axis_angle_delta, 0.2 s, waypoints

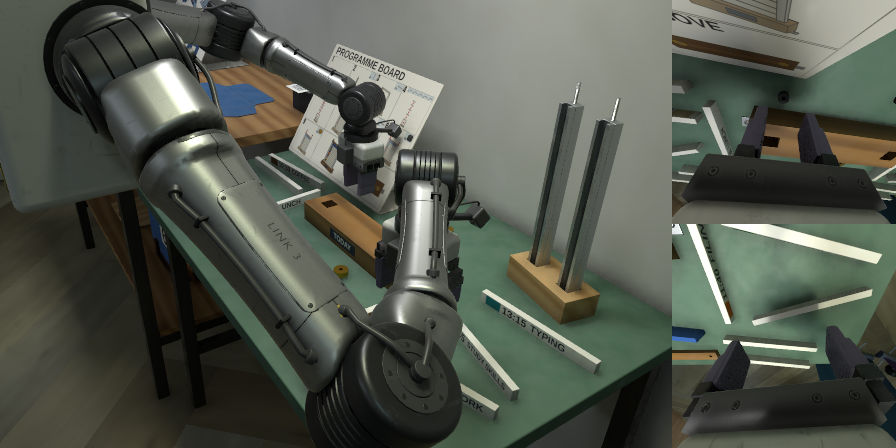R 354 -312 849, 0 0 -100, 17 -99 0, 94. L 544 104 796, 0 0 -100, 0 -100 0, 40. Camera -94 -813 1337, 46 73 -50, 85 -53 1

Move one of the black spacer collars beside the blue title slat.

right position: 0.0 0.0 0.0
left position: 0.0 0.0 -1.1
